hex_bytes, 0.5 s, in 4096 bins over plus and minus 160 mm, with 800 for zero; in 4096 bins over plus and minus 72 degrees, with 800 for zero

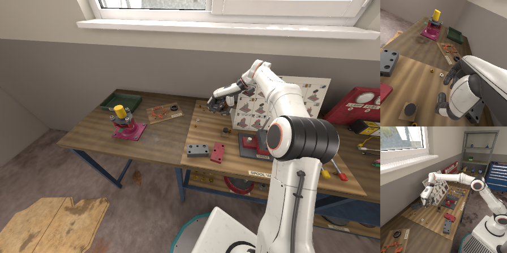R 166 499 571, -7 99 -15, -93 -1 37, 13, tips 24 42 154, 24 92 157, 9 62 106, -14 57 94, -30 55 85. Base. Camera 607, 0 73 68, 100 0 0

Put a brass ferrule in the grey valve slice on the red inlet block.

8B8ACA94F7E185586AEA97FF8078097FE7FA8068047FE7F47FE806801800800800800800800
